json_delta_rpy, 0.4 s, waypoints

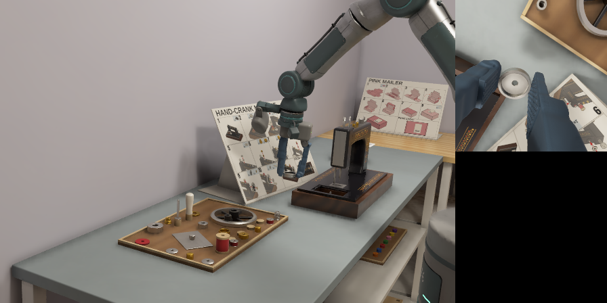R 494 -356 119, 7 -5 -100, 99 -14 7, 37. Base. Camera 498 1157 521, 10 -97 -23, -99 -11 5

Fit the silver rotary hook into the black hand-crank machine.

{"arm": {"position": {"x": -95.3, "y": -29.2, "z": -26.1}, "rotation": {"roll": 0.2, "pitch": 0.2, "yaw": -18.7}, "grip": 0.38}}
